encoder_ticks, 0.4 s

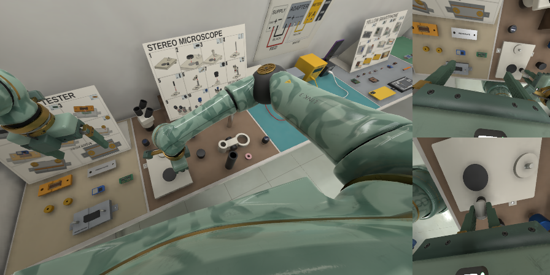R joints 84 6 -111 100 96 -83 26, 350 26 71, 0 1 -100, 99 13 0, 23. L joints 96 63 -91 123 122 -108 94, 406 276 247, 2 0 -100, 1 -100 0, 110. Torso joints 335. Base. Camera 133 -19 604, 50 -15 -85, -28 -96 0
3003,2116,786,3185,3146,1099,2342,23,3143,2770,1017,3443,3441,824,3117,110,335,0,0,2048

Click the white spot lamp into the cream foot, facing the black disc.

2995,2114,783,3177,3138,1103,2337,0,3143,2770,1017,3442,3441,824,3116,110,335,0,0,2048
